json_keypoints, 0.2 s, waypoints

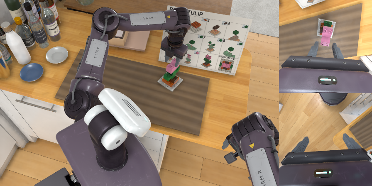R 407 -175 323, 0 0 -100, 0 100 0, 110. L 559 350 190, 0 0 -100, 37 -93 0, 44. Base. Camera -20 -232 1176, 30 45 -84, 83 -56 0
{"right": {"points": [407.4, -175.0, 443.1, 407.2, -240.1, 323.1, 407.2, -110.1, 323.0]}, "left": {"points": [558.9, 350.3, 309.6, 570.5, 320.2, 189.7, 547.3, 379.4, 189.5]}, "base": [0.0, 0.0, 0.000]}

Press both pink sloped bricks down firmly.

{"right": {"points": [407.9, -175.0, 442.8, 407.8, -240.0, 322.9, 407.8, -110.0, 322.8]}, "left": {"points": [562.4, 351.5, 316.6, 582.7, 324.6, 196.7, 542.0, 377.3, 196.4]}}
